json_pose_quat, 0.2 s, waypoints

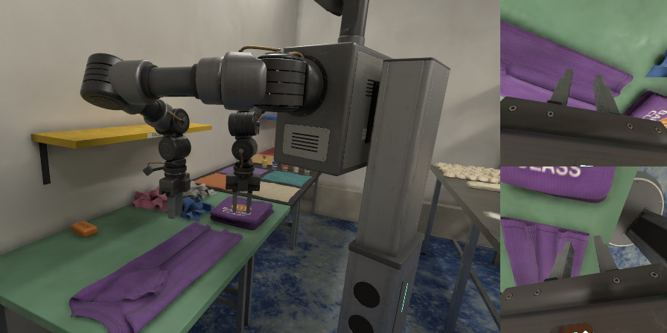R 333 66 100, 1 0 -100, -73 -69 0, 34. L 446 252 100, 0 0 -100, 47 -88 0, 34. Base. Camera -298 740 467, 65 -72 -23, -73 -68 6
{"right": {"position": [0.333, 0.066, 0.100], "rotation": [0.000, 0.919, -0.395, 0.003], "gripper": 0.034}, "left": {"position": [0.446, 0.252, 0.100], "rotation": [0.000, 0.970, 0.242, -0.002], "gripper": 0.034}, "base": [0.000, 0.000, 0.000]}

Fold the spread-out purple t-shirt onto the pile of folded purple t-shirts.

{"right": {"position": [0.331, 0.069, 0.097], "rotation": [0.000, 0.948, -0.317, 0.017]}, "left": {"position": [0.450, 0.239, 0.097], "rotation": [0.003, 0.972, 0.233, -0.006]}, "base": [0.000, 0.000, -0.001]}
